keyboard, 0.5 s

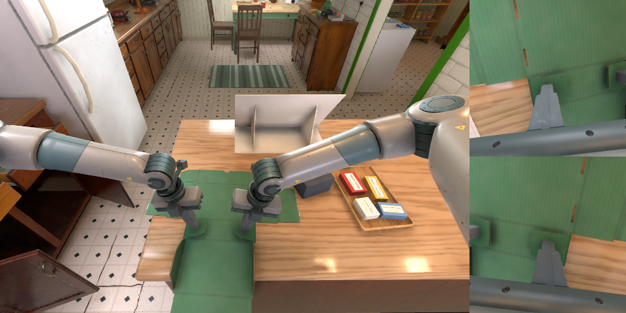R 31 638 328, -19 98 1, 98 19 -6, 0. L -131 639 339, 19 98 -1, 98 -19 -6, 0. Base. Camera 662, 0 70 71, 100 0 0

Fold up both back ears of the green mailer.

R> d19 r30 w62 i1 l6 L> a11 r29 w64 i2 j6
